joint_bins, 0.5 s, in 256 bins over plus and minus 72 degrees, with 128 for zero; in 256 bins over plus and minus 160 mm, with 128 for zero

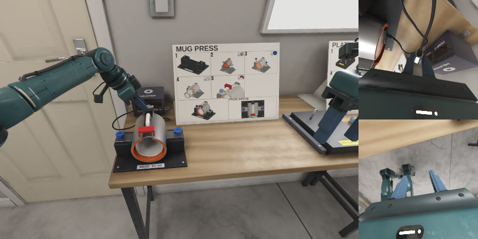R joints 139 75 -111 120 -66 107 46, 331 -330 196, 0 0 -100, 1 -100 0, 56. L joints 88 20 -80 54 100 -71 -43, 651 74 86, 21 -46 -86, 95 29 7, 19. Torso joints 265. Base. Head -5 36. Camera 117 -8 408, 80 -7 -59, -9 -100 0

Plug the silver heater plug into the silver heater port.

128 128 128 128 128 128 128 130 138 132 121 146 105 142 85 1 128 128 128 128 128 128
